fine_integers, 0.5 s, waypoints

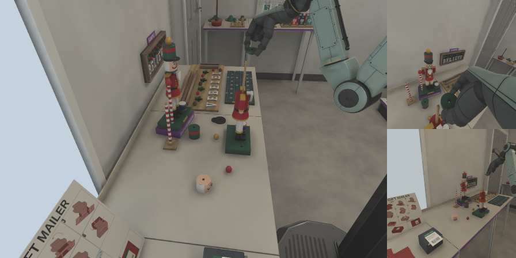R 484 -257 430, 33 26 -91, 62 -79 0, 27, tips 21 23 149, 20 85 150, 8 54 75, -13 52 67. Base. Camera 500 655 739, 19 -77 -61, -98 -21 -3
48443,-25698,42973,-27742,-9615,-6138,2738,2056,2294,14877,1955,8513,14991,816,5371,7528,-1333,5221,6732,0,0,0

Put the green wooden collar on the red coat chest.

49961,-23583,42302,-27492,-10039,-6329,1182,2114,4010,14571,2159,6918,14704,815,5374,7519,-1332,5230,6734,5,0,-1
